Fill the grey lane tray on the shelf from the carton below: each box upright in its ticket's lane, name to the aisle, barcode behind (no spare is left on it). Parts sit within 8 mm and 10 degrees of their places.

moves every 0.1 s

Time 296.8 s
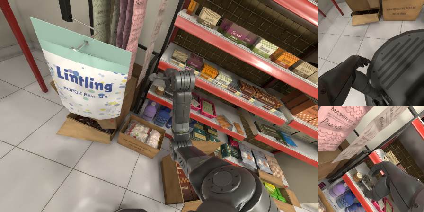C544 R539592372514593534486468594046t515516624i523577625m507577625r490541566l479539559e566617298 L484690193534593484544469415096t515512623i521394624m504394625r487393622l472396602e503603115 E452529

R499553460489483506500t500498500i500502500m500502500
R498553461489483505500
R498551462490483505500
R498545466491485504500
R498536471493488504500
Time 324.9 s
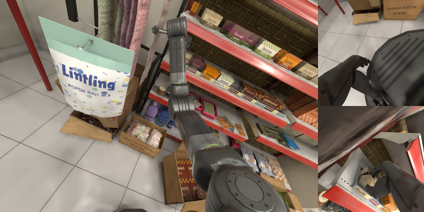C544 R549560414542586528524459588023t514529623i522567625m505567624r490543556l478542551e550580327 L484690192534593484544469415096t515512623i521394624m504394625r487393622l472396602e503603114 E452529

R507500513503500501500
R505499511
R503499507
R502498503501500500500
hold
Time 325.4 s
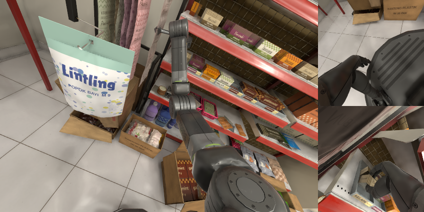C544 R551561420541586530524458587023t514529623i522567625m505567624r490543556l478542551e551578327 L484690192534593484544469415096t515512623i521394624m504394625r487393622l472396602e503603114 E452529

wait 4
R500497499
hold
hold
hold
R500498499501499502500
R500498499501498503500
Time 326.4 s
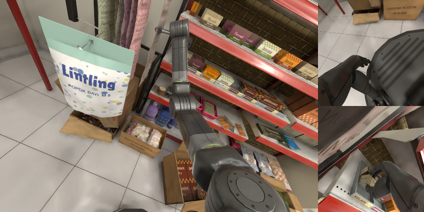C544 R551561420540586531524457587023t514529623i522567625m505567624r490543556l478542551e551578327 L484690192534593484544469415096t515512623i521394624m504394625r487393622l472396602e503603114 E452529

R500499497
R499500496500500501500t502528490i499485495m500485494
R499500496t501510498i500495499m500495499
Rt500499500i500501500m500501500
R500499500
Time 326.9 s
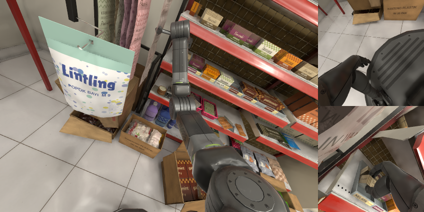C544 R551561419538587532525457587027t514527624i523569625m506569625r490543556l478542551e551579327 L484690192534593484544469415096t515512623i521394624m504394625r487393622l472396602e503603114 E452529

R501500502501500500500t500502499m500499500
R501500503t500501500m500499500
R501500503502500500500t500497500i500504500m500503500
R501498502503500499500t501493500i500507500m500506500r500498503l500499503
R501496501505500498500t501493500r501497503l500499504
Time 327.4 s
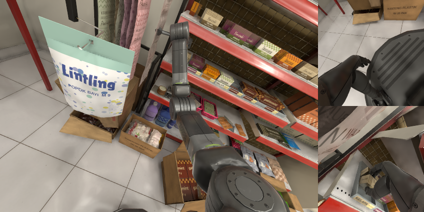C544 R551562421538586534524455586033t514524624i522572625m506572625r490542556l478541552e552580327 L484690192534593484544469415096t515512623i521394624m504394625r487393622l472396602e503603114 E452529

R500493500506500498500t501493500i501505500m500505500r500499506l500499503
R500493499507500498500i501505500r500500504l501498503
R500494500507500498500t500496501i501506501m501502500r500500503l501499503
R500495499506500498500r500500502l501499504
R498495492505500499500t500499500i501500500r500500502
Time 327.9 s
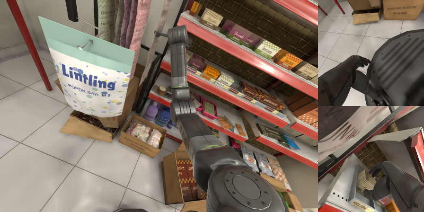C544 R551559421541580544522444580048t515516625i523581626m506577625r490540563l479539558e554583326 L484690192534593484544469415096t515512623i521394624m504394625r487393622l472396602e503603114 E452529

R496495484505500499500i500497500r500500502e509511495
R494495475r500500502l500500501
R493496470r500500502
R493497474500500500500i500499500
R495498482
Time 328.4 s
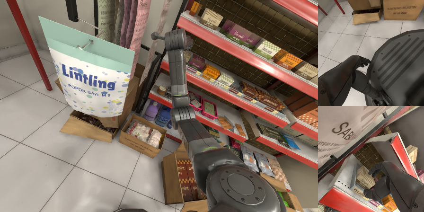C544 R548558410542578547522441578046t515516624i524578626m507577625r490540566l478539559e557589323 L484690193534593484544469415096t515512623i521394624m504394625r487393622l472396602e503603114 E452529

R498498491
hold
hold
hold
R498499493499498500500
R496502486498496501500
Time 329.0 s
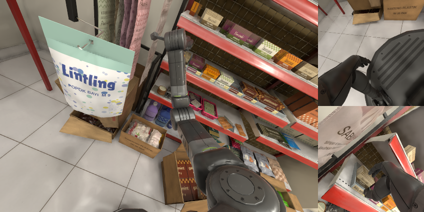C544 R548558408541578547521442578046t515516624i524578625m507577625r490540566l478539559e557590322 L484690192534593484544469415096t515512623i521394624m504394625r487393622l472396602e503603114 E452529

R495509475495493502500
R493518467492489503500
R492530460490485504500
R491540456488483505500
R492547454487482505500
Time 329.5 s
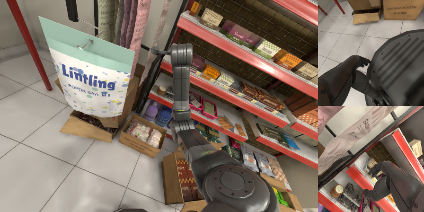C544 R544568393529585544509452587046t515516624i524578625m507577625r490540566l478539559e562602314 L484690193534593484544469415096t515512623i521394624m504394625r487393622l472396602e503603115 E452529

R493549455487482506500
R494551456488483506500
R494551456488483505500
R494551457489483505500
R495551458490483505500t500498500i500502500m500502500
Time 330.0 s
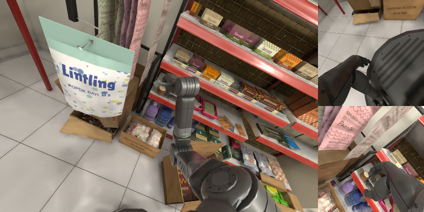C544 R540597368507595530481472594046t515516624i524578625m507577625r490540566l478539559e567620293 L484690193534593484544469415096t515512623i521394624m504394625r487393622l472396602e503603115 E452529

R495553458490483504500
R494551460491483503500
R494544464492486503500
R495536470493489503500
R497525478495492502500
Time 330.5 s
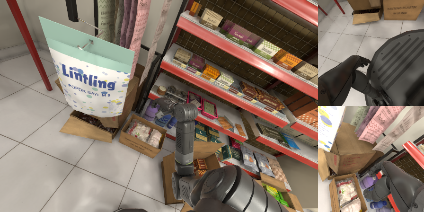C544 R537621350496599517459483590050t515515624i524579625m507579625r490540566l478539559e573629267 L484690193534593484544469415096t515512623i521394624m504394625r487393622l472396602e503603115 E452529

R498515487497495501500
R499506494
hold
hold
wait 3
R499499500
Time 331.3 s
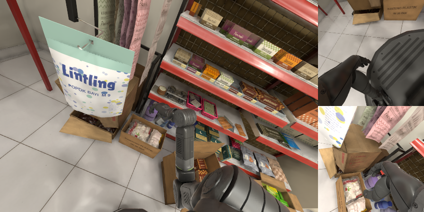C544 R536627345494599512453486587050t515514624i524579625m507579625r490540566l478539559e574630263 L484690193534593484544469415096t515512623i521394624m504394625r487393622l472396602e503603115 E452529

R499500500
hold
hold
hold
B497499501
B488498504
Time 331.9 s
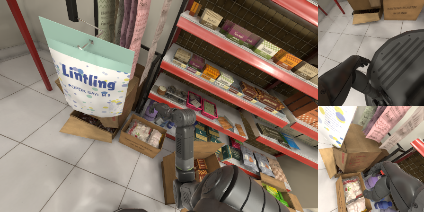C544 R536627345494599512453486587050t515514624i524579625m507579625r490540566l478539559e574630263 L484690193534593484544469415096t515512623i521394624m504394625r487393622l472396602e504603115 E452529

R501498499 B475496508
B462494512
B452492516
B444490518
B439489520
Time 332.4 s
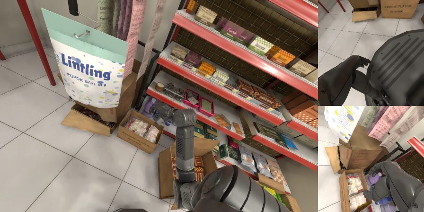C544 R536627345494599512453486587050t515514624i524579625m507579625r490540566l478539559e575630263 L484690193534593484544469415096t515512623i521394624m504394625r487393622l472396602e504603115 E452529

B435488521
B435488522
B438489520
B445490518
B454492515
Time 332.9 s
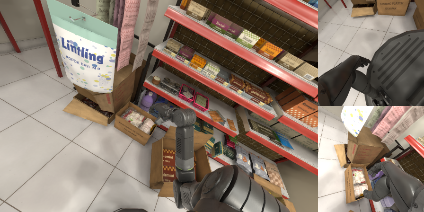C544 R535627346493599512453486587050t515514624i524579625m507579625r490540566l478539559e576630262 L484690193534593484544470415096t515512623i521394624m504394625r487393622l472396602e506603113 E452529

B465494512
B478496507
B490498504
B494495503
B488487507
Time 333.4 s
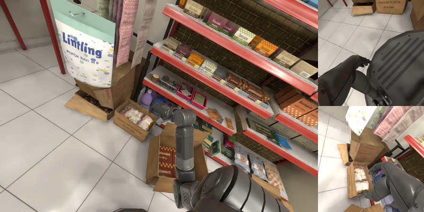C544 R535627346493599512453486587050t515514624i524579625m507579625r490540566l478539559e574630263 L484690193534593484544470416096t515512623i521394624m504394625r487393622l472396602e504603115 E452529

B477476512
B468467516
B462460519
B458455522
B456452524
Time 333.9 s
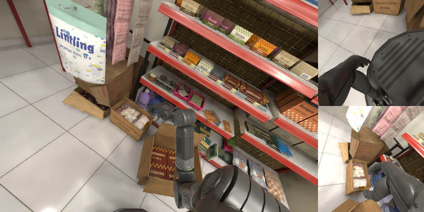C544 R536627345494599512453486587050t515514624i524579625m507579625r490540566l478539559e575630263 L484690193534593484544469415096t515512623i521394624m504394625r487393622l472396602e504603115 E452529

B455452524
B458455523
B461459521
B468466517
B475474513
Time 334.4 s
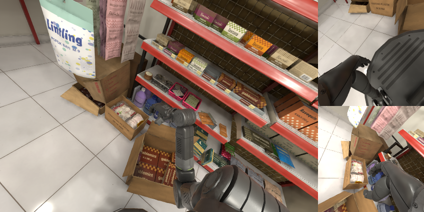C544 R535627345493599512453486587050t515514624i524579625m507579625r490540566l478539559e574630263 L484690193534593484544470415096t515512623i521394624m504394625r487393622l472396602e503603115 E452529

B485484508
hold
hold
hold
hold
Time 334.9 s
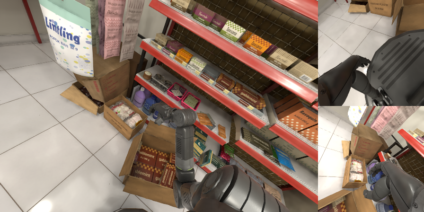C544 R536627345494599512453486587050t515514624i524579625m507579625r490540566l478539559e574630263 L484690193534593484544469415096t515512623i521394624m504394625r487393622l472396602e503603115 E452529

hold
hold
hold
R500505497500498500500
R501512494500495500500t500498500i500502500m500502500
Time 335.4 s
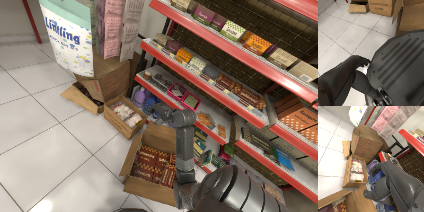C544 R536629345493599512452486586050t515514624i524579625m507579625r490540566l478539559e575630262 L484690193534593484544469415096t515512623i521394624m504394625r487393622l472396602e503603115 E452529

R503525489500490499500
R505536485500485500500t500498500i500502500m500502500
R508548480499480500500t500497500i500502500m500502500e522494467
R512554478498476501500i500502500m500502500e525490471
R515554477497475501500t500497500i500503500m500503500e526488478
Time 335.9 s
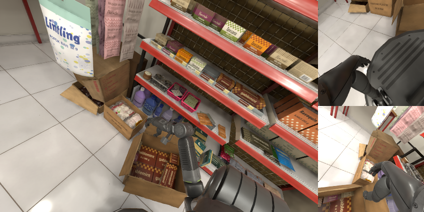C544 R539648337491599508429488570056t515511624i524582625m507582625r490540566l478539559e584627248 L484690193534593484544469415096t515512623i521394624m504394625r487393622l472396602e503603115 E452529

R517551477498476500500e525487486
R518550476499477499500e522489490
R518547477501477498500t500498500i500502500m500502500e517490494
R517545477502477497500t500497500i500503500m500503500e513492497
R515545477503476496500t500498500i500502500m500502500e510494500
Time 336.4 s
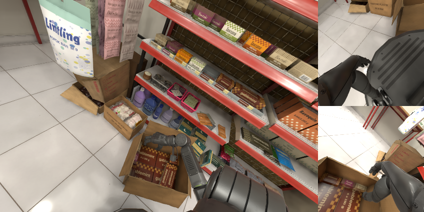C544 R549677324491600503405491531063t515508624i524586626m507586625r490540566l478539559e594622244 L484690193534593484544469415096t515512623i521394624m504394625r487393622l472396602e503603115 E452529

R510546476505475496500t500496500i500503500m500504500e506497502
R505547476506474496500t500498500m500502500e501500503
R498548477507474496500t500496500i500504500m500504500
R493547479508475496500
R488542483508478497500
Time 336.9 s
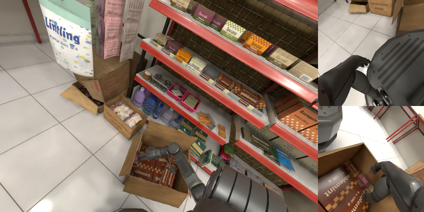C544 R550699313495599511401496490071t515504624i524590626m507590625r490540566l478539559e594622246 L484690193534593484544469415096t515512623i521394624m504394625r487393622l472396602e503603115 E452529

R487536487506482497500
R489526492504488498500
R492517496502493499500
R496508498501497500500
hold
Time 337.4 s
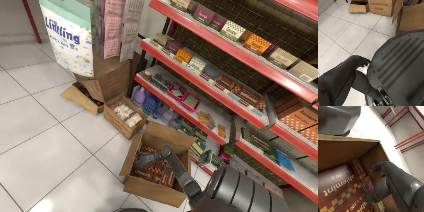C544 R545712309495598517405500470072t515503624i524591626m507591625r490540566l478539559e589625250 L484690193534593484544469415096t515512623i521394624m504394625r487393622l472396602e503603115 E452529

hold
hold
R500503500
R500507500
R499514500
R499520500
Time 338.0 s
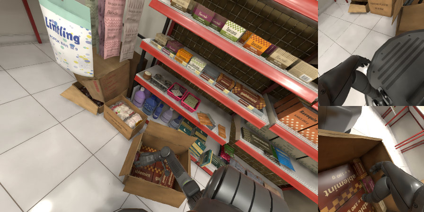C544 R545714309495598516405500470072t515503624i524591626m507591625r490540566l478539559e588626251 L484690193534593484544469415096t515512623i521394624m504394625r487393622l472396602e503603115 E452529

R500522500
R500520500
R500517500
R500514500
R500511500
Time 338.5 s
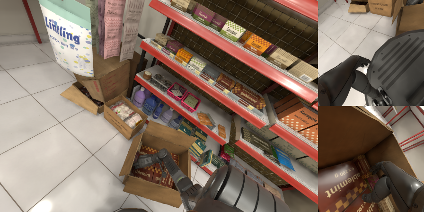C544 R545725309494598516405500470072t515503624i524591626m507591625r490540566l478539559e582628256 L484690193534593484544469415096t515512623i521394624m504394625r487393622l472396602e503603115 E452529

R500509501
R501505509
R504501516
R509499512
R513499503
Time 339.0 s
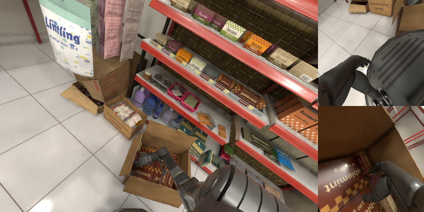C544 R547728313494599516405499470074t515503624i524591626m508594625r490540566l478539559e580628261 L484690193534593484544469415096t515512623i521394624m504394625r487393622l472396602e503603115 E452529

R516498500m498497500
R517498500m497496500
R517499501m497495500
R517499503
R516498505m497495501
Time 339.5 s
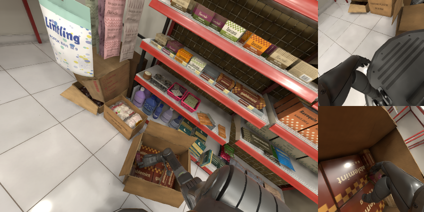C544 R555728313494599516405499469073t515503624i524591626m507592625r490540566l478539559e583627262 L484690193534593484544469415096t515512623i521394624m504394625r487393622l472396602e503603115 E452529

R515498504
R512499499
R509498494
R504494493
R502490495m501502500
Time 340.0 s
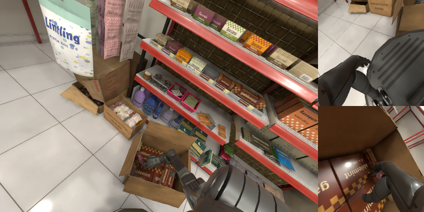C544 R560727311495598516405500470071t515503624i524591626m505588626r490540566l478539559e586626260 L484690193534593484544469415096t515512623i521394624m504394625r487393622l472396602e503603115 E452529

R500487499
R499487499t500502500i500498500m502501499
R497489501501499501500
R495491502501498501500t500504501m500497500
R491492504502496502500t500504500m500498500
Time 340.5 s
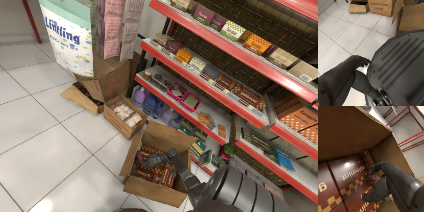C544 R559722311494598517405499469070t515504624i524589626m507589625r490540566l478539559e589625257 L484690193534593484544469415096t515512623i521394624m504394625r487393622l472396602e503603115 E452529

R489493505502495502500t501512500i500495500m500494500r500500498l501500499
R488493505502495503500t500503500m500496500r500500501l501500500
R488493505502496503500t500503500m500495500r500500501
R488493505502497502500i500499500m500499500r500500501l500500501
R488492505502497502500t500509499i500496500m500496499r500500499l500500499
